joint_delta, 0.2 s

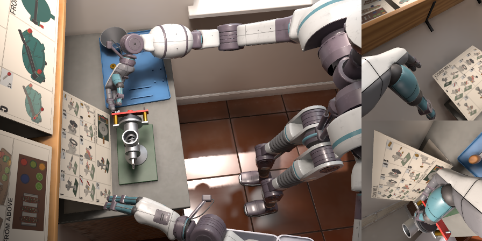R joints 41 31 -21 83 87 -70 83, 765 -145 1067, -3 100 -1, 57 1 -82, 17, tips 22 30 153, 23 82 154, 9 54 93. L joints 46 72 -40 120 32 -29 47, 695 301 1216, 60 -22 -77, -72 26 -64, 119, tips 21 14 152, 30 -130 154, 6 -130 154. Torso joints 568. Base. Camera 571 515 2225, -4 -44 -90, -100 8 0

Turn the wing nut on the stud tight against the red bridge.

R502498499495499502496502t500500500i499504501m500499500 L501500499499501501499500t500500500i500500500m500500500 B500500500
